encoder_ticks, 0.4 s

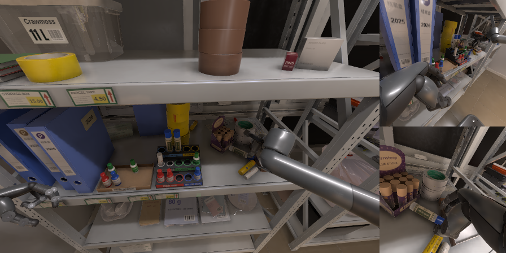R joints 34 68 -45 118 31 -71 97, 617 -252 1069, 20 21 -96, 84 -54 5, 43, tips 17 17 124, 26 77 125, 6 77 125, -13 40 67. L joints -35 49 49 116 119 -91 -7, 305 427 1105, -22 -67 -71, -95 30 0, 35, tips 17 -21 124, 26 -72 125, 6 -73 125, -13 -40 66. Torso joints 764. Base. Camera 138 4 1536, 81 4 -58, 5 -100 0
2438,2827,1533,3390,2398,1240,3154,43,17,17,124,26,77,125,6,77,125,-13,40,67,1645,2611,2608,3366,3400,1014,1969,35,17,-21,124,26,-72,125,6,-73,125,-13,-40,66,764,0,0,2048

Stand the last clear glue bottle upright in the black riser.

2447,2814,1523,3384,2373,1204,3175,43,17,17,124,27,77,125,6,77,125,-13,40,67,1645,2611,2607,3366,3399,1014,1969,35,17,-21,124,26,-72,125,6,-73,125,-13,-41,66,764,0,0,2048
